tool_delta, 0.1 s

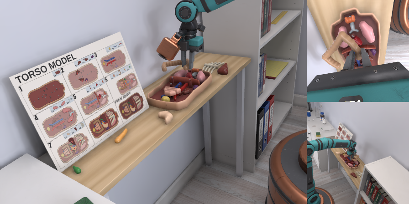R 85 444 1128, -8 100 6, 85 10 -52, 21. Camera 1292, -6 47 88, 99 13 0

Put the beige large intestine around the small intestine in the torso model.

R419518498501502531497
